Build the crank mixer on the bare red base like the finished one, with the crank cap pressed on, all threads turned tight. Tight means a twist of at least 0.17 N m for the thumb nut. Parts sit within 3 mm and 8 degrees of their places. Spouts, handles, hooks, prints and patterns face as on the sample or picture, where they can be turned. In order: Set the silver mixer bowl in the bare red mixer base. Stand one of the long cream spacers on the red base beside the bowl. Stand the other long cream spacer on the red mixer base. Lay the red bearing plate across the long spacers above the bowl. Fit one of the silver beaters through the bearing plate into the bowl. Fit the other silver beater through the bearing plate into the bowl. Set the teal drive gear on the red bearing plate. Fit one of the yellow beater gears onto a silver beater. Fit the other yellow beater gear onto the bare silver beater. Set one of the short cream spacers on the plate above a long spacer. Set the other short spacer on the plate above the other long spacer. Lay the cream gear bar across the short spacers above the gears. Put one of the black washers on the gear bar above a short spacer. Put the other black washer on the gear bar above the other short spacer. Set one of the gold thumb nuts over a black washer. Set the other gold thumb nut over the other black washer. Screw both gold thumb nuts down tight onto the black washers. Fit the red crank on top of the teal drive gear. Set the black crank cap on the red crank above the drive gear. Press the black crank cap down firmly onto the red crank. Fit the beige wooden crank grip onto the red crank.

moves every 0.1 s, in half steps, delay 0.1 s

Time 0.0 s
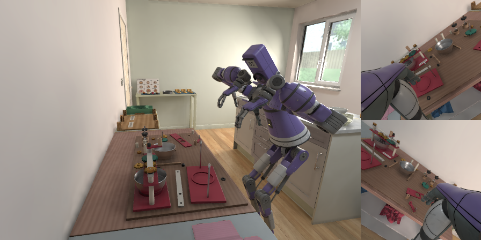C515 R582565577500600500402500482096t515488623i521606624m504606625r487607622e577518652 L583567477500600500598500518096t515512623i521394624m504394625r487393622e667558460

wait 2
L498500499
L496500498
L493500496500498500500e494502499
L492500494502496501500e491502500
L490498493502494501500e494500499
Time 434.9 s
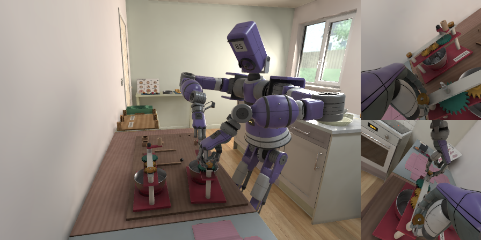C515 R527588476500600500497500400019t515529624i524563626m506563625r490540565e511523572 L529588419500600500598500518019t515470623i524437625m506436625r490459564e628532417

Rt502516495i499490497m500493497r500500497 Lt502480494i498511497m500510496r500500497
Rt502516495r500500497 Lt501485496i499508498m500508497r500500497
Lr500500497
R500498500500510500500r500500497 L500500500500510500500r500500497
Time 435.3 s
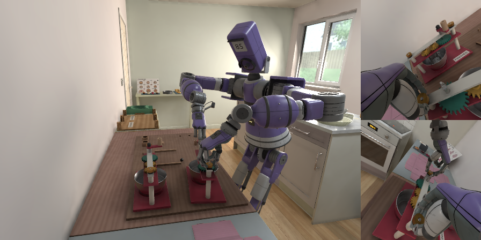C515 R527588477500600500497500400018t515529624i525563626m506562625r490540561e511523572 L529588419500600500598500518019t515470624i524437625m506436625r490459561e628532417

R500498500500528500500 L502500501500528500500
R500498500500542500500r500501497 L502500501500542500500r500499497
R500498500500548500500e503492484 L502500501500548500500t500483495i498510497
R500498500500550500500 L501500503500550500500t500481493i498512496m500509496
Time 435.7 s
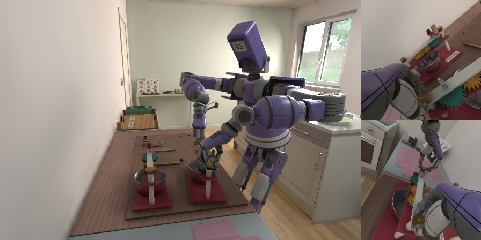C515 R527588477500600500473500404018t512529624i525562625m506563625r490541558e512522571 L529588419500600499600500494019t516469624i524435626m506437625r490458557e627533417

R500500500500550500500t507519494i497490496m499492496r500501499 L501500503502550501500t500480492i498514495m500510496r500499499
R500498500500542500500t508522493i497489496m499490496r500501499 L500500504502542501500t499479492i498515495
Rt509524492i497488496m499489496r500501499 L501498507500524500500i498516495e487496500
R499498502499508502500t510525492i498489496r500501499 L501498507501510498500m500507497r500499500
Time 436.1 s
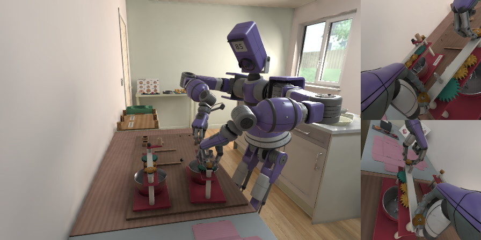C515 R527588476501600500448500414017t513529624i524560625m506563625r490542556e512523567 L529588418499600500595501468017t517469623i524434626m506439624r490457556e625534417

hold
Rt505524491m500489495
hold
R499500502501518498500t504521493i498491497m500490496e504492487 L502500505500518500500t496482494i498515495m501506498
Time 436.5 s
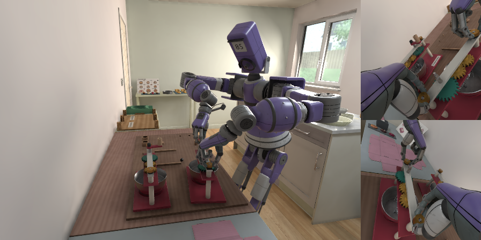C515 R527588476500600499448499415017t516530624i524560625m506563625r490543556e512523567 L529588418499600500594501467017t517469623i524434626m505439624r490457556e624533417

R499500502501554498500t503519494i498492497m500491496 L502500505498556499500t496484495m501505498
R499500502500586500500t504516495 L502500505499586497500t495486495i498513496m501504498
R499500502500600500500t505515495i498493497e527500418 L502500505501602498500t494487496
R498500504502588501500i498494498m499490496 L504500506503592499500t494487496i498512497m501503499
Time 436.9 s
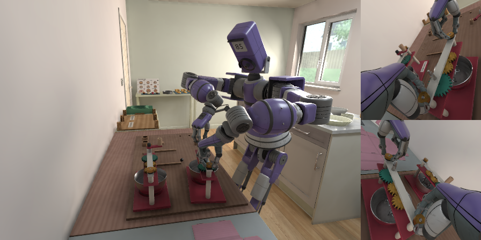C515 R527588476501600499413500451017t512529624i524559624m506564625r490543556e516522555 L529588418499600499567500426015t513468623i525434626m506441623r490457556e613536418

R500498504502552501500m499491497 L505498509503554499500t500490497i498513496m501500500
Rt507515496 Lt502488497
Rt508515496 L507498504499504497500t506490498
hold
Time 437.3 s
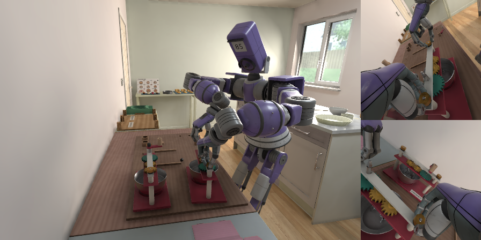C515 R527588476500600500404500471018t512529624i525560625m506564625r490543556e518523550 L528588419499600501548501412015t509468623i524436625m507440624r490457556e606537420

Lt507490497i498511497
Rt508514496i498494498m500492497 L505500503i498510497
Rt504507499i499497499m500496499 Lt503495499i499505499
R501500503500498500500t500499500i500501500m499500500 L505500503499496497500t499500500i501500500m500499500
Rm500501500 Lt500501500i501499500
R501500503500498500500t500499500i500502500m500502500 Lt500501500i500498500m500498500
